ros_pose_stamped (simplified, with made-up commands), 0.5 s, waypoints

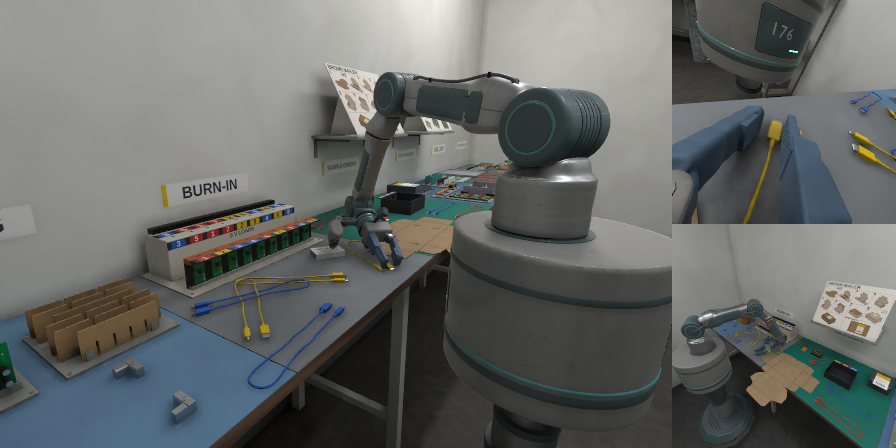R 383 -121 820, -70 60 -39, 61 78 9, 27. Base. Camera -16 713 1177, 54 -80 -27, -83 -56 0
pose: {position: {x: 0.3827, y: -0.1208, z: 0.8205}, orientation: {x: -0.247, y: -0.796, z: -0.217, w: 0.508}}
gripper: {position: 0.0265}
base: {forward: 0.0000, left: 0.0000, turn_left: 0.000}

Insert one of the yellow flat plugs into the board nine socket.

pose: {position: {x: 0.3804, y: -0.1212, z: 0.8203}, orientation: {x: -0.250, y: -0.795, z: -0.219, w: 0.507}}
gripper: {position: 0.0000}
base: {forward: 0.0000, left: 0.0002, turn_left: 0.001}
